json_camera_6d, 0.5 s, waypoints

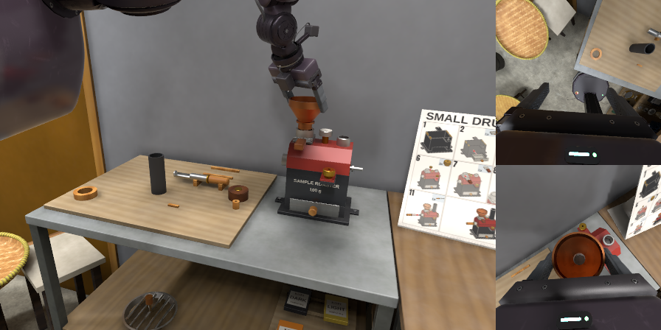R 145 -152 844, 41 63 65, 67 28 -69, 89. L -528 -219 782, -2 93 36, 100 4 -5, 110. Base. Camera 439, 2 -93 -36
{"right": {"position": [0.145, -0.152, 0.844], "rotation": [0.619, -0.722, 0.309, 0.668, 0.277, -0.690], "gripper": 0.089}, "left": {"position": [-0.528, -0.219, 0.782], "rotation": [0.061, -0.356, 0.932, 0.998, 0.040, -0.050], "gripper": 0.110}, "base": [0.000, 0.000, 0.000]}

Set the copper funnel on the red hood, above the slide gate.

{"right": {"position": [0.145, -0.141, 0.849], "rotation": [0.619, -0.722, 0.309, 0.668, 0.278, -0.690], "gripper": 0.080}, "left": {"position": [-0.529, -0.219, 0.782], "rotation": [0.061, -0.356, 0.932, 0.998, 0.039, -0.050], "gripper": 0.110}, "base": [0.000, 0.000, 0.000]}
